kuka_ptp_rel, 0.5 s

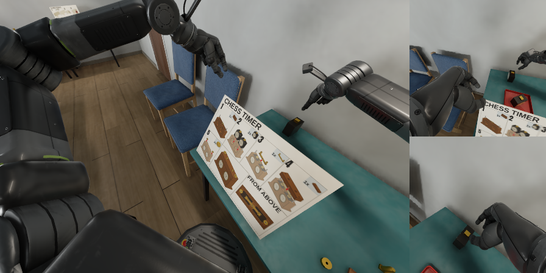R joints 93 27 -85 67 53 -65 71, 711 -175 977, 16 14 -98, 93 -36 10, 17, tips 15 24 125, 15 69 126, 6 43 74, -10 40 66, -21 39 59. L joints 126 54 -104 100 101 -51 59, 540 161 1143, 0 -55 -84, -100 0 0, 16, tips 15 -25 124, 15 -69 126, 7 -43 74, -10 -40 66, -22 -39 59. Torso joints 261. Base. Camera 101 32 1346, 59 27 -76, 39 -92 -3

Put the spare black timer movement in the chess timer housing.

R: PTP_REL {A1 -4.59, A2 -6.06, A3 1.48, A4 -12.89, A5 -1.53, A6 0.11, A7 8.10}
R: GRIP(16.6)
